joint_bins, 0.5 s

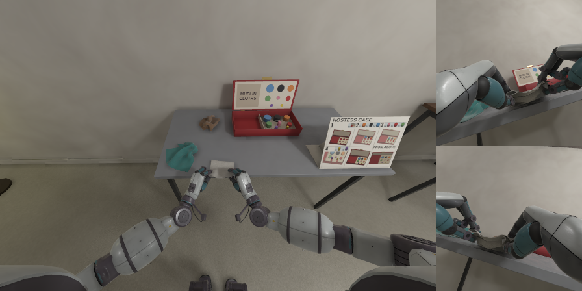R joints 32 47 -78 106 -88 -54 142, 547 -68 42, 76 47 -46, 52 0 85, 0, tips 22 45 152, 24 70 154, 9 56 79. L joints 9 36 -47 105 -102 -33 142, 549 48 39, 75 -47 -47, -54 -2 -84, 0, tips 22 -47 155, 25 -67 156, 9 -54 89. Torso joints 554. Base. Head 0 48. Camera 126 0 733, 67 0 -74, 0 -100 0

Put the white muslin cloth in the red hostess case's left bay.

136 137 137 150 181 149 98 0 128 128 128 128 128 128 128 128 128 123 124 152 151 221 158 46 0 127 128 128 128 128 128 128 128 123 128 128 128 128 128 128
